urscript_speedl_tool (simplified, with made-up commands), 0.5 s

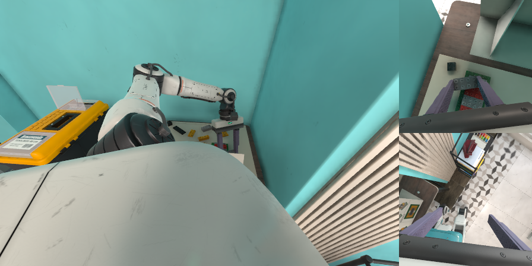R 303 188 -145, 0 100 0, 29 0 -96, 128. L 135 507 466, 11 94 -32, -95 0 -30, 62. Base. Head 73 40. Camera 607, 0 64 77, 100 0 0

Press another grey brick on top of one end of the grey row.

right: speedl(in_tool([0.000, 0.000, 0.000, 0.00, 0.00, 0.00]), a=5)
right: rq_move(0)
left: speedl(in_tool([-0.016, 0.070, 0.054, -0.26, 0.00, 0.72]), a=5)
left: rq_move(150)
set_base([0.000, 0.000, 0.000])
set_head([0.00, 0.00])
